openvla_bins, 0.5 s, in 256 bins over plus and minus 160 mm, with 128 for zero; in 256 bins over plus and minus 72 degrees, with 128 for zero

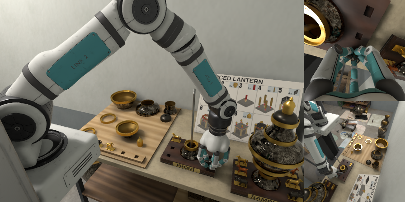R 226 240 782, -2 89 46, 51 40 -76, 14, tips 0 -17 145, 13 -4 145, 9 12 144, -8 11 144, -18 -5 146. Base. Camera 641, -5 -88 -48

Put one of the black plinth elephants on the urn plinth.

128 128 128 128 128 128 51 128 120 129 136 126 130 132 134 130 123 134 130 122 125 129 128 128 128
